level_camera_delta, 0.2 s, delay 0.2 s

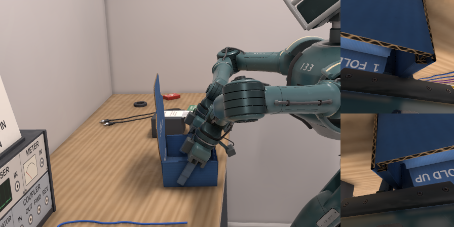R 15 562 1552, -54 84 1, -3 0 -100, 18. L 4 570 1321, -52 85 1, -1 1 -100, 10. Base. Camera 595, -1 28 96, 100 5 0

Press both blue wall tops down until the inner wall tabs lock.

R500500500500500501500 L504518500499500503498 B500500500
